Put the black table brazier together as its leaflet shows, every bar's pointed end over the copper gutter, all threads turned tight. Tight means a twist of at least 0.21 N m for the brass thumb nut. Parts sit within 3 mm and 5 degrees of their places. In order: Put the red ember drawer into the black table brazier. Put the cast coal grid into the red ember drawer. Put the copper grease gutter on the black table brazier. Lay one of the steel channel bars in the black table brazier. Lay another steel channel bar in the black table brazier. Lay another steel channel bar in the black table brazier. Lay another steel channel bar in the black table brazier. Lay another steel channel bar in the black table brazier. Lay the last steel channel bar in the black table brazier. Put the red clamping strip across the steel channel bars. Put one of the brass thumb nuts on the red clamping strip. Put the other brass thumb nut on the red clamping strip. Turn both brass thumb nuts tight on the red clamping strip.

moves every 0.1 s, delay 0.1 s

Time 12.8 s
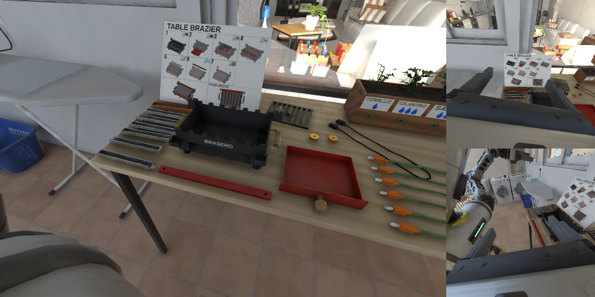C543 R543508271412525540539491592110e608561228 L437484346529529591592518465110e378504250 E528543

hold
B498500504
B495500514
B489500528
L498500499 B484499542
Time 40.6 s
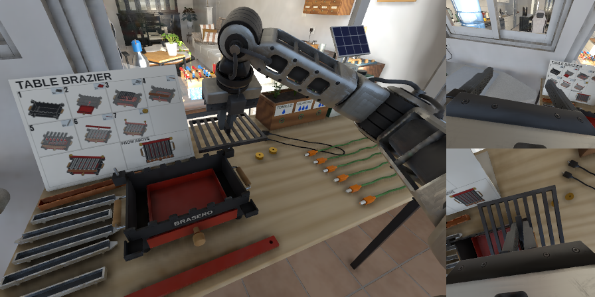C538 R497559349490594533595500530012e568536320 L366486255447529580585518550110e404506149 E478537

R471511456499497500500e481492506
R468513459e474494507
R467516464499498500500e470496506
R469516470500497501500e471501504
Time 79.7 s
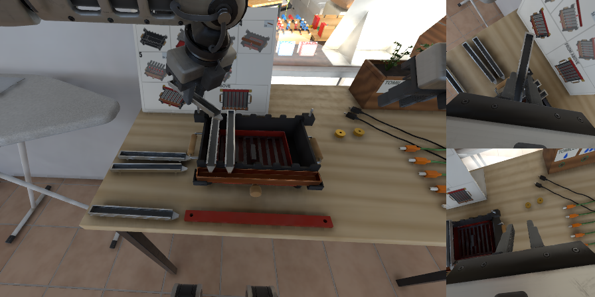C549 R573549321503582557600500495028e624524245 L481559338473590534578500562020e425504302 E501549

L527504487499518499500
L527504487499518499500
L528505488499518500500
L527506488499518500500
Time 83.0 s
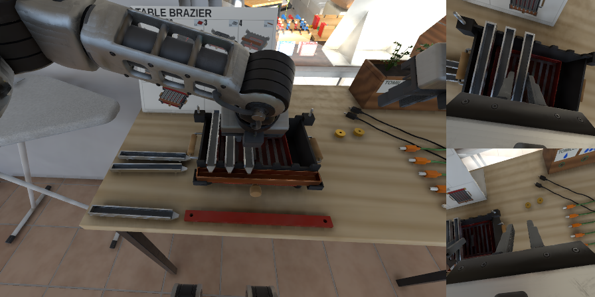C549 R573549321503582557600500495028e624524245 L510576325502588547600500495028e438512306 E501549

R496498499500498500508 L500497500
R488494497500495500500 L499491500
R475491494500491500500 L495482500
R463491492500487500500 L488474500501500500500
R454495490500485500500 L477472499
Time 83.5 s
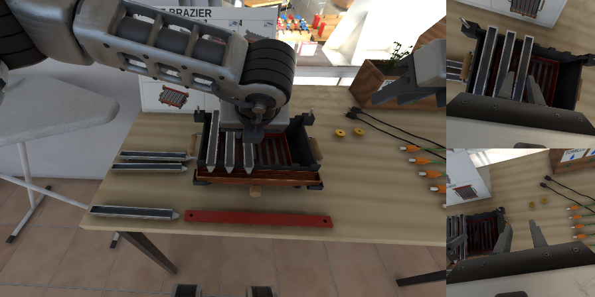C549 R568547320499582557600500502036e623524248 L509572325502588547600500495028e437510305 E501549

R448500488500483500500 L466473500501500500500
R445504487500482500500 L457476500502500500500
R445507486500482501500 L451480500502500500500
R446509486500482501500e480498535 L448483500502500500500e447493478
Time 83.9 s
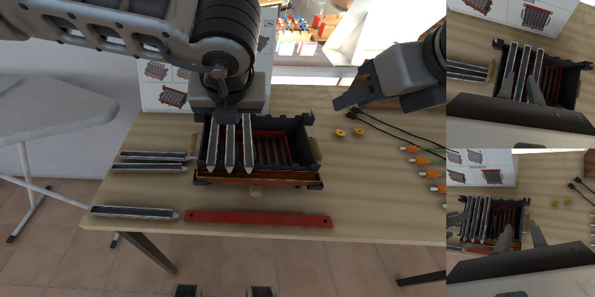C549 R546546315485582555596500527036e619523261 L496560325503587549600500495028e422504302 E501549

R446510487500482500500 L447485500502500500500
R446510487500482500500 L446486500502500501500
R446512486500482500500 L446487500502500501500
R447513486500483501500 L446489500502500500500
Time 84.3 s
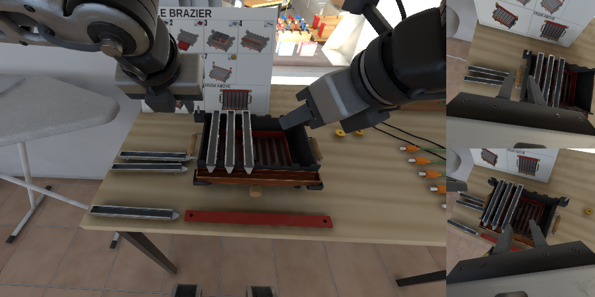C549 R523550310471582549586500551036e609523277 L473554325503586552600500495028e399503291 E501549

R447513486500483501500 L446490500502500500500
R448514486500482500500e462505529 L446491500502500500500e461513454
R449515486500482500500e461504525 L446492500502500500500
R449516486500482501500 L447494500502499500500
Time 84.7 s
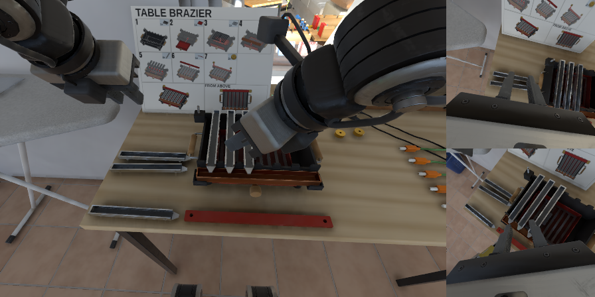C549 R500556304459582540570500572036e593526291 L450549325503584554600500494028e380509272 E501549

R449517486500482501500 L449498500
R450518486500482500500 L457501500501500501500
R450520486500482500500 L468503500502500501500
R451522486500483500500 L481503500
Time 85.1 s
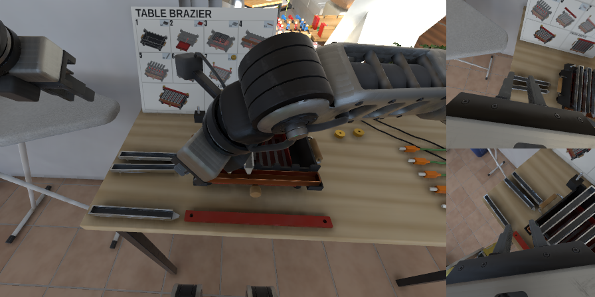C549 R478564298450582527548500588036e575530300 L428548325503583556600500494028e369518253 E501549

R453523486500483501500 L492502501
R457525487500483501500
R462529489500483500500
R470528492500486500500
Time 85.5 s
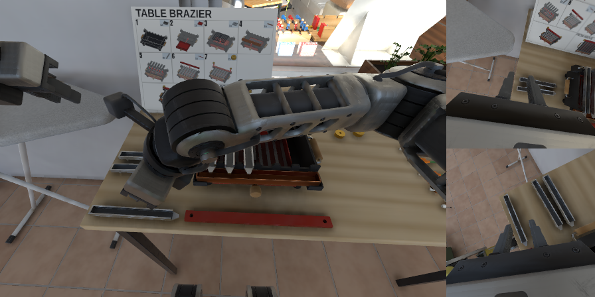C549 R457574292444582513524500597036e557537303 L423549326503582557600500494028e368520249 E501549

R480523494500489501500
R490515497500493501500
R497507499
R500502500
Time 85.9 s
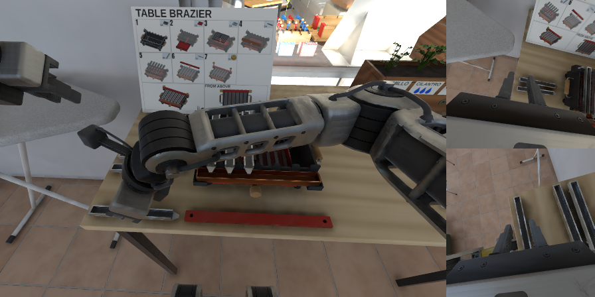C549 R448584289443582504507500600036e550543302 L423549326503582557600500495028e368520249 E501549

hold
hold
R500506501e499500500
R500514501e501502500
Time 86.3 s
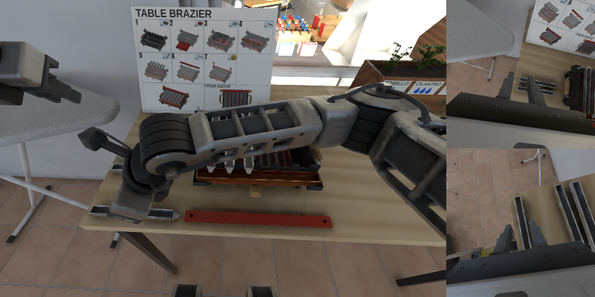C549 R448584289442582504507500600036e550543302 L423549326503582557600500495028e368520249 E501549

R500520501e501509498
R501522500
R501519499
R500515500
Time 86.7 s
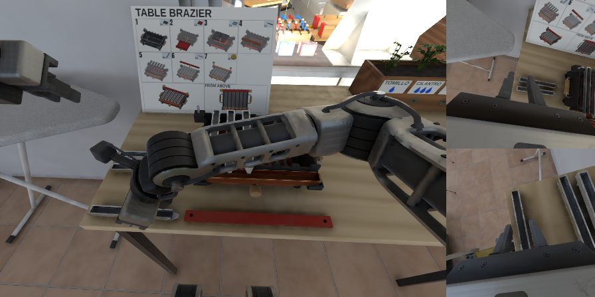C549 R448593289443582504507500600036e550546301 L423549326503582557600500495028e368520249 E501549

R500510501
R500506500
hold
hold
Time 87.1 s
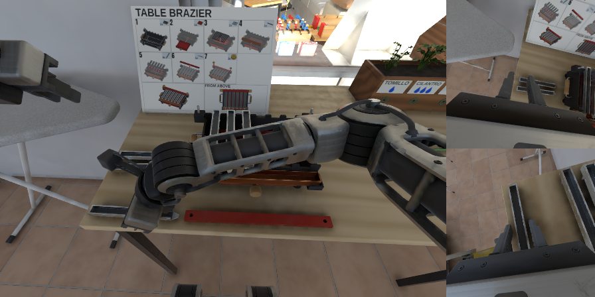C549 R448597289442582504507500600036e550549301 L423549326503582557600500495028e368520249 E501549

R500499500500500500464
hold
R500500500
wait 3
R500493500500502500500
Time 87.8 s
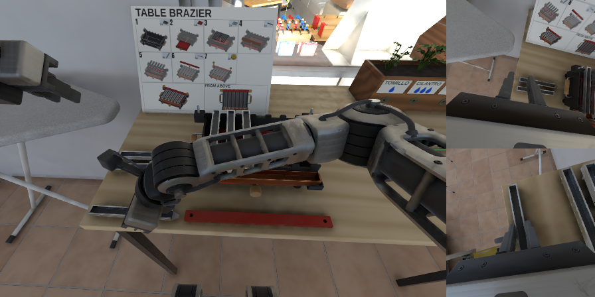C549 R448597289442582504507500600020e550549301 L423549326503582557600500495028e368520249 E501549

R501486501500504500500
R503477503500508500500
R506470505500512499500
R511467507500515499500
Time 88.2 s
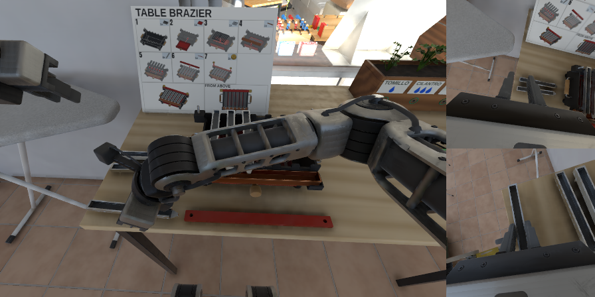C549 R448591290443582507513500599020e550546301 L423549326503582557600500495028e368520249 E501549

R514468508500517499500
R519471511500519499500
R523474513500519499500
R527477515500518500500
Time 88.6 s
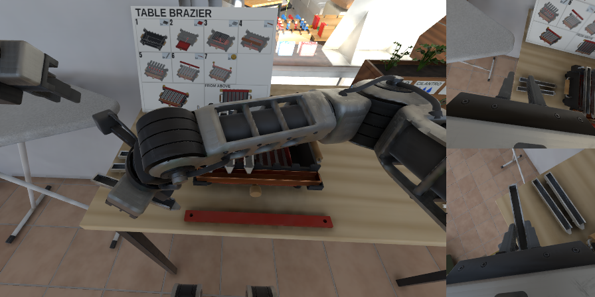C549 R455578293448583521538500593020e552540303 L423549326503582557600500495028e368520249 E501549

R529480515499518500500
R531483516499518499500e517487500
R532486517499518499500e518487499
R533488517500518499500
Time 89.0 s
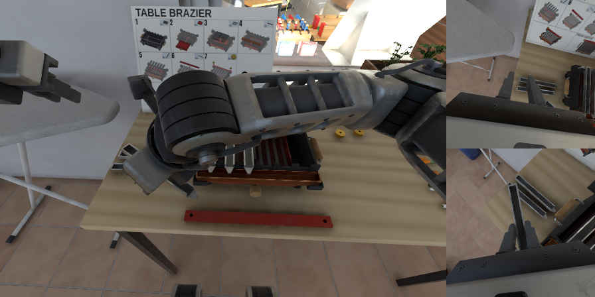C549 R467569300456583533561500579020e559535303 L423549326503582557600500495028e368520249 E501549

R534491516500518499500
R535492517499518499500
R535494517499518499500
R535495517499518500500
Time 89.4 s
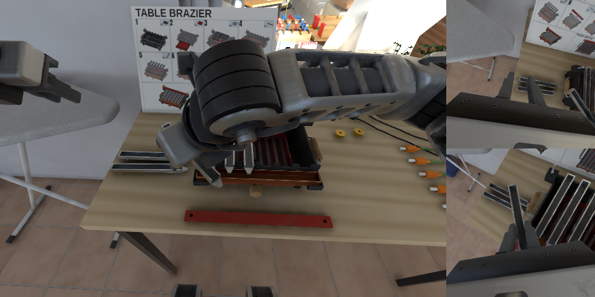C549 R482565307468584543580500560020e568532302 L423549326503582557600500495028e368520249 E501549

R535496516500518500500
R536498516499519499500
R536500516499519499500
R536502517499518499500
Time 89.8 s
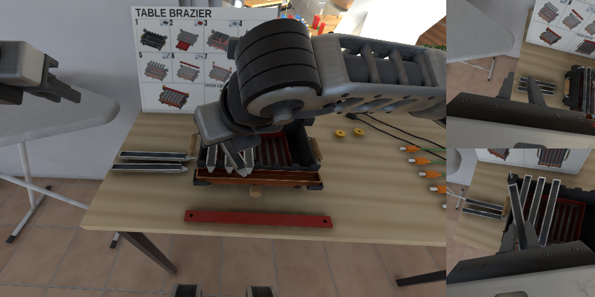C549 R497563314481585549594500535020e577531299 L423549326503582557600500495028e368520249 E501549

R535504516500518500500
R533506515500517500500
R529508513499516500500
R522508510499513500500
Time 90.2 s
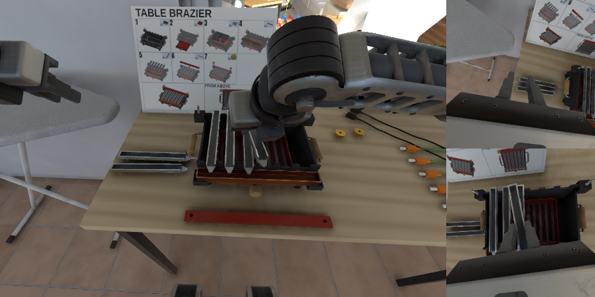C549 R512565321495586551600500509020e586532295 L423549326503582557600500495028e368520249 E501549

R515507506500509499500
R508505503500505499500
hold
hold
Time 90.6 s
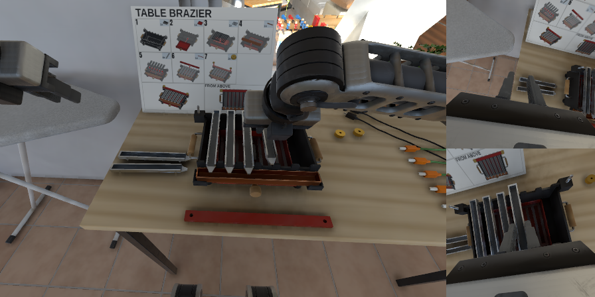C549 R519568324503586551600500495020e589533293 L423549326503582557600500495028e368520249 E501549

hold
hold
R500505500
R500511500
R500512499
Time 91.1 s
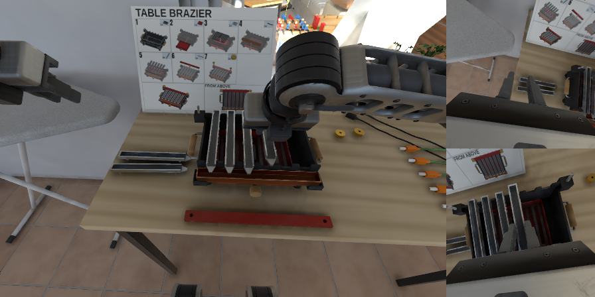C549 R520570324503586551600500495020e589534293 L423549326503582557600500495028e368520249 E501549

R500510499e502502499
R500507501501500500500
R500505502
R500504502502500500500
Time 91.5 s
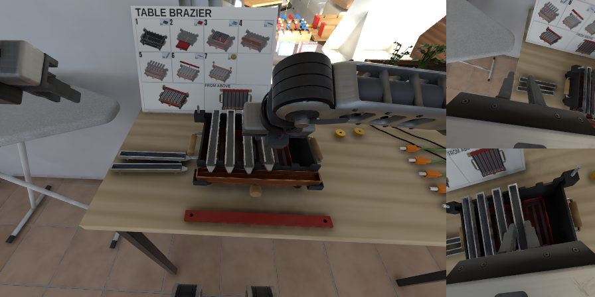C549 R519574324503586552600500495020e589535293 L423549326503582557600500495028e368520249 E501549

R500503503503500500500
R500502501503500500500
R500502500504500500500
R500502499504500500500
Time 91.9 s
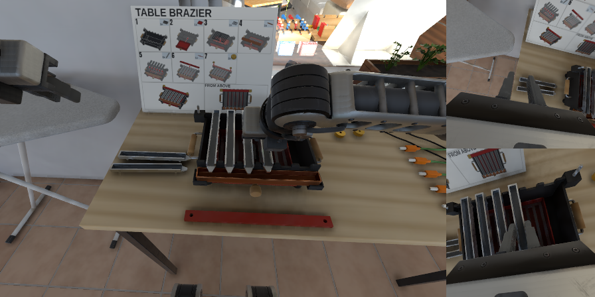C549 R519575325503584555600500495020e590536293 L423549326503582557600500495028e368520249 E501549

R500501498503500500500
hold
hold
R500500500
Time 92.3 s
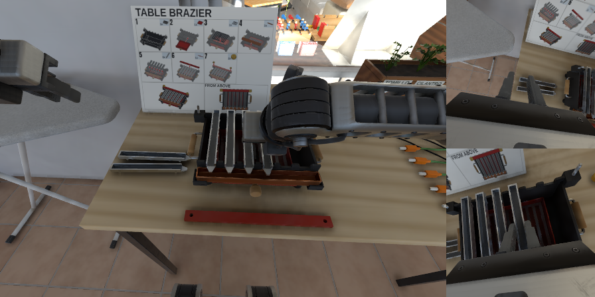C549 R519576324503582558600500495020e590537292 L423549326503582557600500495028e368520249 E501549

hold
R500500500500500500510
R500500500500500500508
hold
R500500500
R500499500
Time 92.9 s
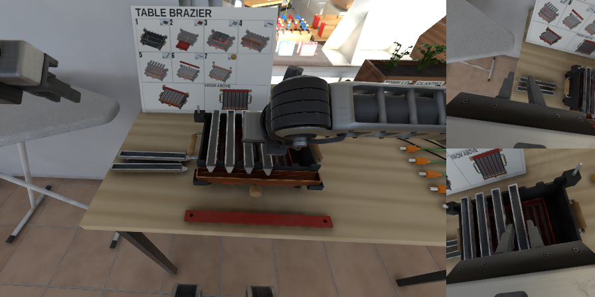C549 R519576325503582558600500495028e590537292 L423549326503582557600500495028e368520249 E501549

R500494500500499500500
R498487500500498500500
R494480500500496500500
R488477501500492500508
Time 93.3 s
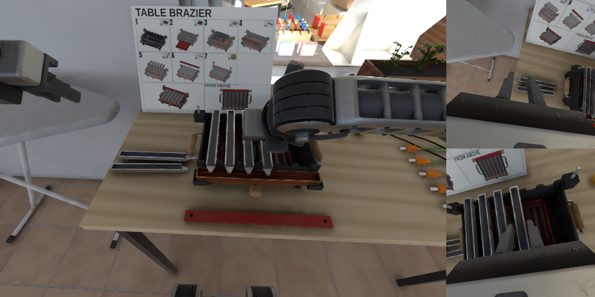C549 R519573325502582558600500496028e590536292 L423549326503582557600500495028e368520249 E501549

R480480502500486500500
R472485503500483500500
R467491503500481500500
R465496503500480500500
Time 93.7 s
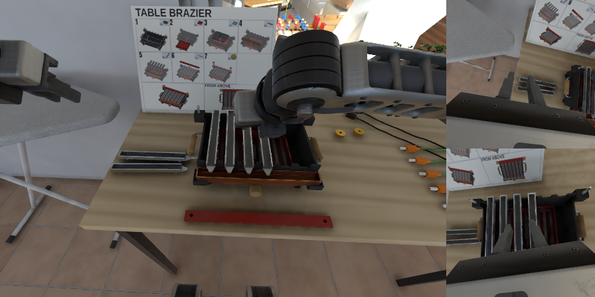C549 R511565325492582557599500514036e587532295 L423549326503582557600500495028e368520249 E501549

R466499502500481500500
R466500502500481500500
R466502502500481500500e486499506
R467503502500481501500
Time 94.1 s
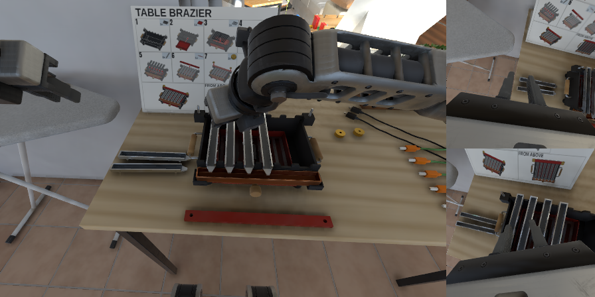C549 R496564327476582552591500542036e580532298 L423549326503582557600500495028e368520249 E501549

R467504502500481501500
R467505501500481500500
R467506501500481500500
R468507501500481500500
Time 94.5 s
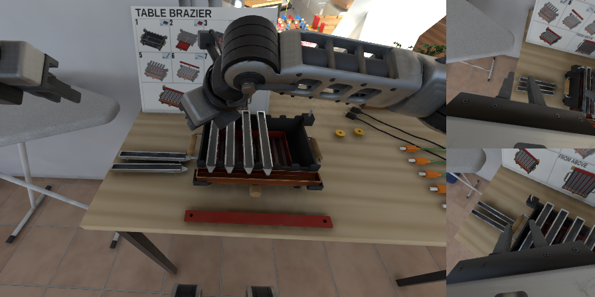C549 R482566327462582543575500566036e574533300 L423549326503582557600500495028e368520249 E501549

R469508501500481500500
R469509501500481501500
R469511501500481501500
R470512501501481500500
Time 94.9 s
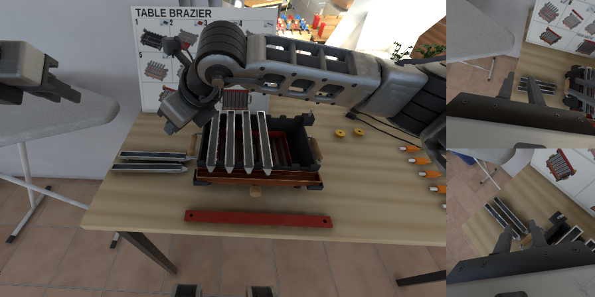C549 R468569328452582530554500584036e565535302 L423549326503582557600500495028e368520249 E501549

R472515500501481500500
R474518499500481500500
R478521499500481500500
R483521499500482500500
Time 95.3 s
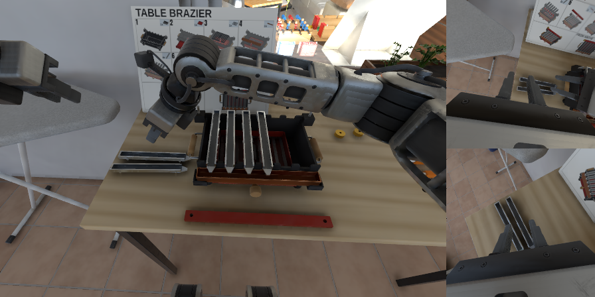C549 R456576328445582516528500596036e556539303 L423549326503582557600500495028e368520249 E501549

R489518499500486501500
R494514499500490501500
R497508500501495500500
hold
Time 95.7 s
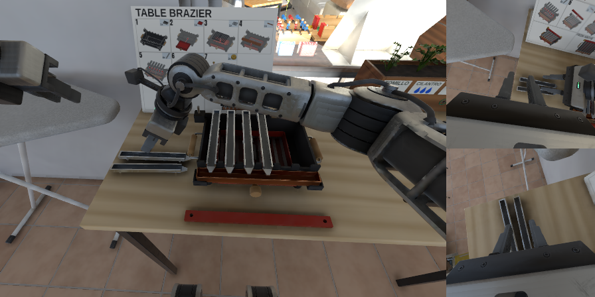C549 R450583328442582503507501600036e550544302 L423549326503582557600500495028e368520249 E501549

R501500500500500500500
hold
hold
R500507500500500500492
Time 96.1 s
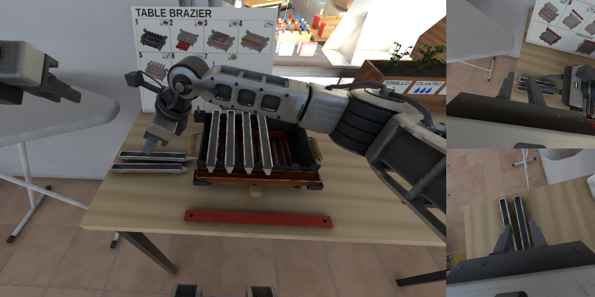C549 R450584328442582503505500600036e550544302 L423549326503582557600500495028e368520249 E501549

R500514500
R500520500
R500521500
R500520500
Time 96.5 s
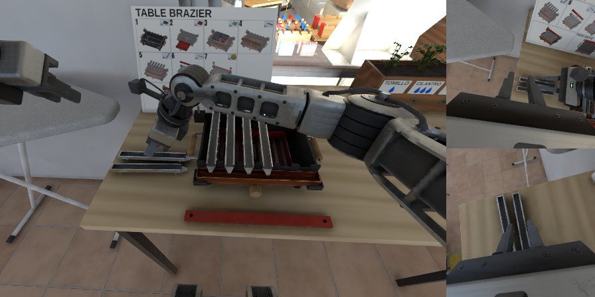C549 R450589328442582503505500600028e549546301 L423549326503582557600500495028e368520249 E501549

R500515500
R500510500
R500505500
hold
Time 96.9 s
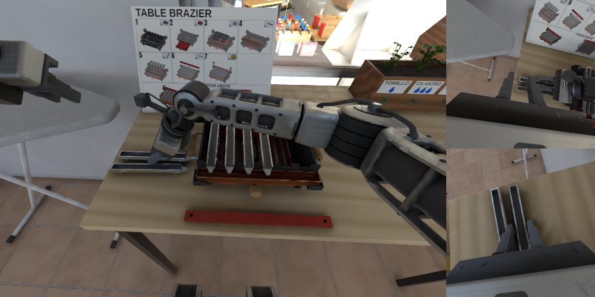C549 R450596328442582503505500600028e549550300 L423549326503582557600500495028e368520249 E501549

hold
R500500500500500500472
hold
hold
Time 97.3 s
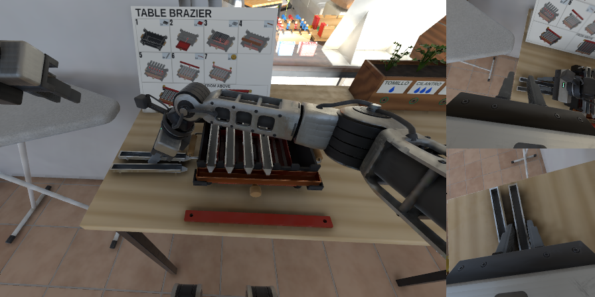C549 R450597328442582503505500600019e549550300 L423549326503582557600500495028e368520249 E501549

hold
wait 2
R500494500
R500486500
R499475501
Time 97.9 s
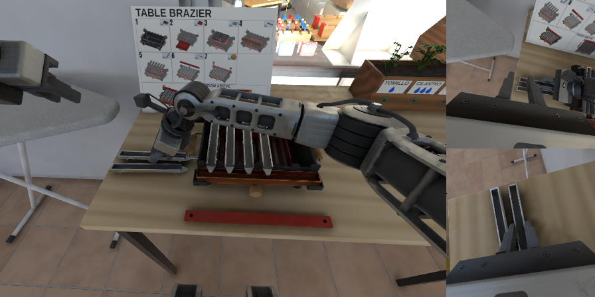C549 R450595328442582503505500600020e549550300 L423549326503582557600500495028e368520249 E501549

R500469501
R501465500500501500500
R502465500500503500500
R505465500500506500500
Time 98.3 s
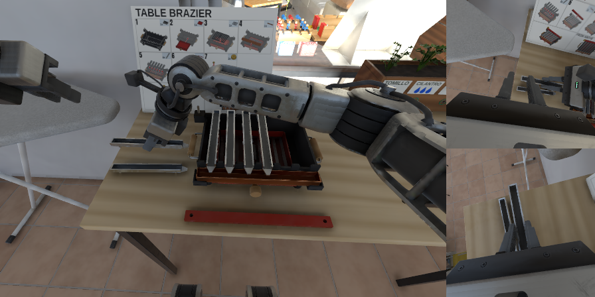C549 R450582328442582504506500600020e550544302 L423549326503582557600500495028e368520249 E501549

R509468500500510499500
R516472501500514499500
R522476501500517499500
R528481500499519500500
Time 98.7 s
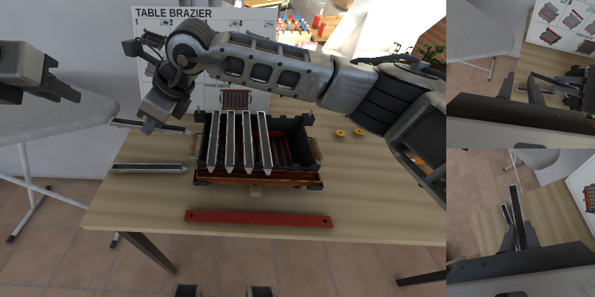C549 R456569328445582513523500597020e554536303 L423549326503582557600500495028e368520249 E501549

R531486499499519500500
R534490499499519499500
R535492499499519499500
R535493499499519499500
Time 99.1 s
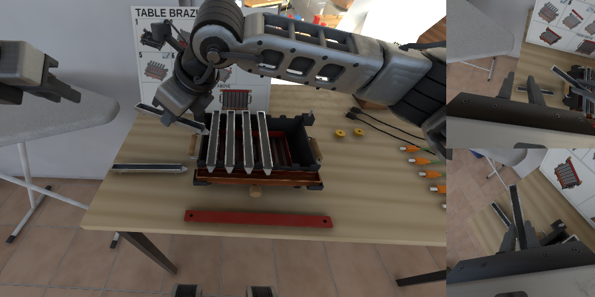C549 R469563328452583528550500587020e565531303 L423549326503582557600500495028e368520249 E501549

R535495499499519499500
R536497498499519499500
R536498498499518499500
R536498498500518499500
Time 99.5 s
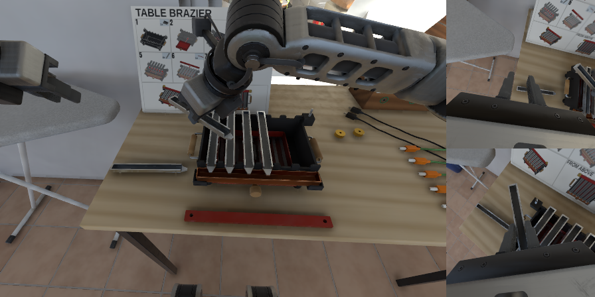C549 R485561327462584539572500569020e575528300 L423549326503582557600500495028e368520249 E501549

R536499498500519499500e521493492
R537501498499519499500
R537502498498519499500
R537503498499519500500
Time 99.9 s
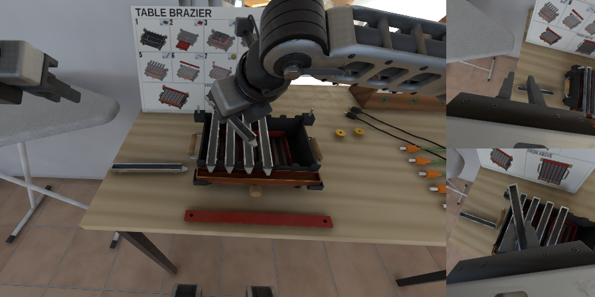C549 R501561326475585547589500546020e584526296 L423549326503582557600500495028e368520249 E501549

R537504497499519500500
R536505497499519499500
R535506497499518499500
R533508497499518500500
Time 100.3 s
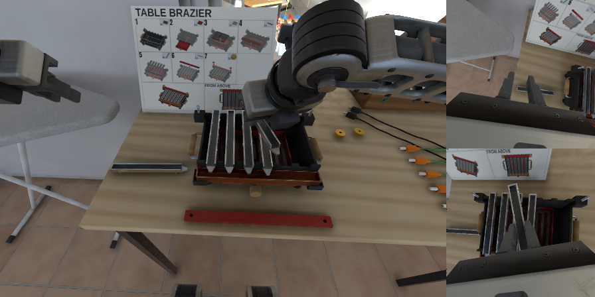C549 R516563325490585551598500520020e592527292 L423549326503582557600500495028e368520249 E501549

R531510497499517500500
R523510498499513499500
R515508498500509499500
R507504499500505500500
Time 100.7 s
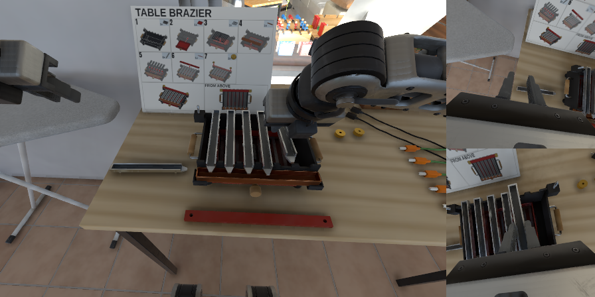C549 R528567324501586551600500497020e598529287 L423549326503582557600500495028e368520249 E501549

hold
hold
hold
hold
R500505500
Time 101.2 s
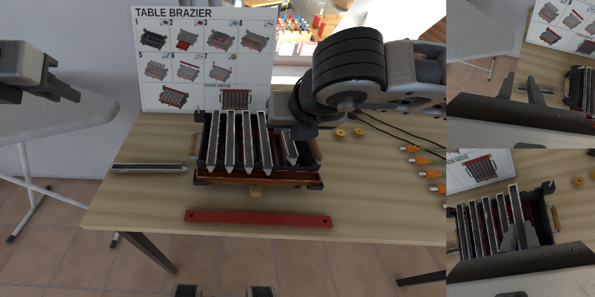C549 R529568323503586551600500495020e599529287 L423549326503582557600500495028e368520249 E501549

R500511500
R500513500
R500511500e501503499
R500507501501500500500e502500499
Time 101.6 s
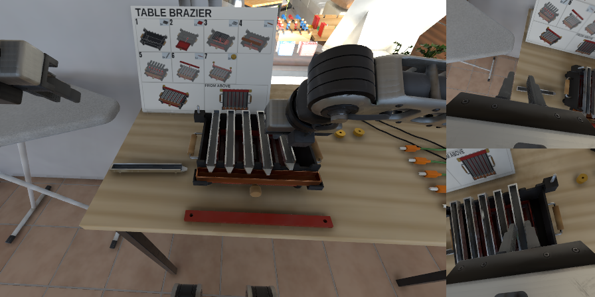C549 R529573323502586551600500495020e599532287 L423549326503582557600500495028e368520249 E501549

R500505502502500500500
R500503503
R500502502502500499500
R500502501503500499500
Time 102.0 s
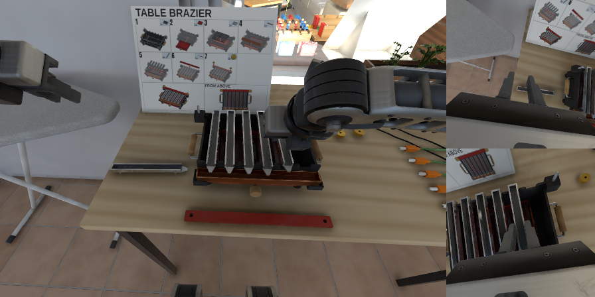C549 R529575324503585552600500495020e599532286 L423549326503582557600500495028e368520249 E501549

R500502500504500500500
R500502499504500500500
R500502499503500500500
hold
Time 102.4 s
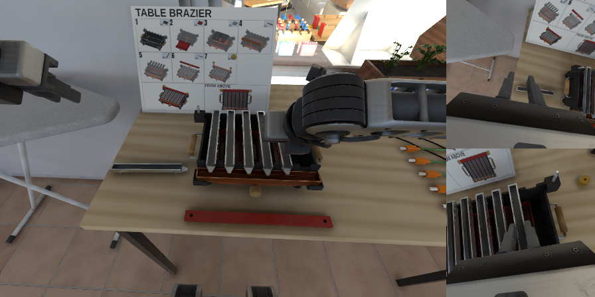C549 R529576324503582557600500495020e599533286 L423549326503582557600500495028e368520249 E501549

hold
hold
R500500500500500500510
R500500500500500500508
hold
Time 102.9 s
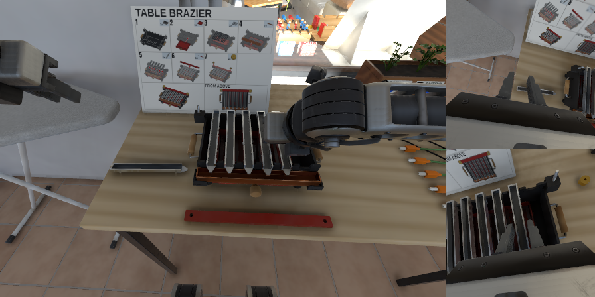C549 R529576324503582558600500495030e599534286 L423549326503582557600500495028e368520249 E501549

hold
R500497499 L500500500500501500500
R500491500 L500500500500503500500
R497484500500498500500 L500500500500506500500
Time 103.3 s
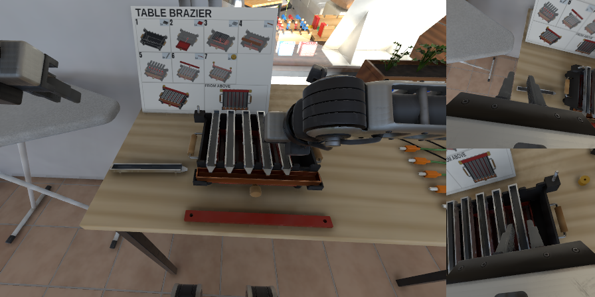C549 R529575324503582558600500495028e599533286 L423549326503582557600500493028e368520249 E501549

R492479500500494500500 L500500500500509500500
R484479499499490500508 L500499500500511500500
R476482499499487500500 L500500500500511500500
R470488499499484500500 L500500500500510499500
